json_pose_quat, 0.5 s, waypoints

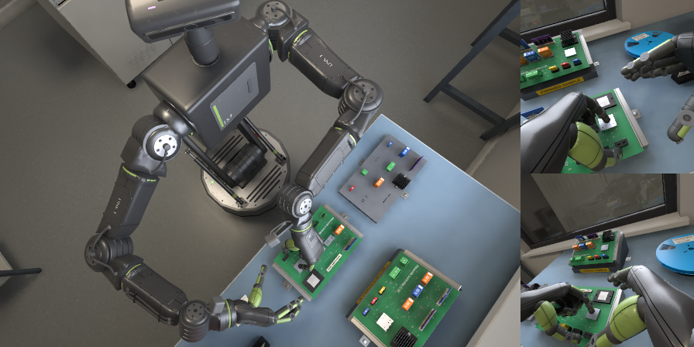R 496 -282 105, -2 85 -53, 100 3 1, 96, tips 15 -12 123, 21 106 124, 4 106 125, -13 107 122, -28 104 102. L 483 -209 53, -6 -42 -91, -100 0 7, 28, tips 15 -16 124, 17 -74 124, 7 -44 74, -10 -40 66, -21 -39 59. Base. Camera 433 -226 842, -23 17 -96, 74 67 -6
{"right": {"position": [0.496, -0.282, 0.105], "rotation": [0.346, -0.608, -0.627, -0.343], "gripper": 0.096, "thumb": [0.015, -0.012, 0.123], "index": [0.021, 0.106, 0.124], "middle": [0.004, 0.106, 0.125], "ring": [-0.013, 0.107, 0.122], "little": [-0.028, 0.104, 0.102]}, "left": {"position": [0.483, -0.209, 0.053], "rotation": [0.175, 0.695, -0.686, 0.128], "gripper": 0.028, "thumb": [0.015, -0.016, 0.124], "index": [0.017, -0.074, 0.124], "middle": [0.007, -0.044, 0.074], "ring": [-0.010, -0.040, 0.066], "little": [-0.021, -0.039, 0.059]}, "base": [0.000, 0.000, 0.000]}

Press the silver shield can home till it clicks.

{"right": {"position": [0.497, -0.282, 0.104], "rotation": [0.347, -0.609, -0.626, -0.342]}, "left": {"position": [0.479, -0.210, 0.050], "rotation": [0.182, 0.697, -0.684, 0.109], "gripper": 0.032, "thumb": [0.015, -0.016, 0.125], "index": [0.013, -0.081, 0.126], "ring": [-0.011, -0.040, 0.066]}}
